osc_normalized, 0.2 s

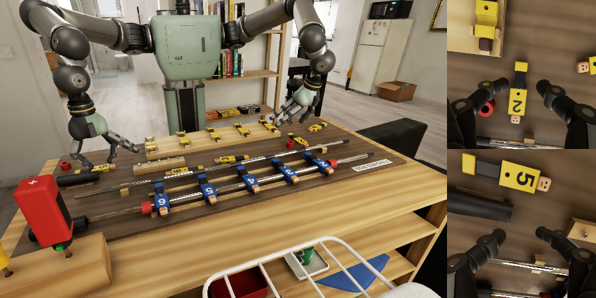R 576 -389 76, 0 2 -100, -32 95 2, 36, tips 0 -28 145, 23 102 130, 0 25 147, -23 100 131. L 544 302 89, -32 -5 -95, -4 100 -4, 33, tips 0 27 145, 23 -100 132, 0 -23 147, -23 -102 129. Base. Camera 1250 -247 424, -83 29 -47, 34 94 -2

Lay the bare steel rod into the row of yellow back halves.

[0.122, 0.037, 0.030, 0.020, 0.011, 0.426, 0.56, 0.000, 0.007, 0.006, 0.000, 0.019, -0.025, 0.000, 0.005, 0.010, 0.000, 0.012, -0.006, 0.157, 0.117, 0.009, -0.031, -0.090, -0.517, 0.59, 0.000, 0.003, 0.001, 0.000, 0.000, 0.000, 0.000, 0.022, 0.000, 0.000, 0.000, 0.000, 0.000, 0.000, 0.000]
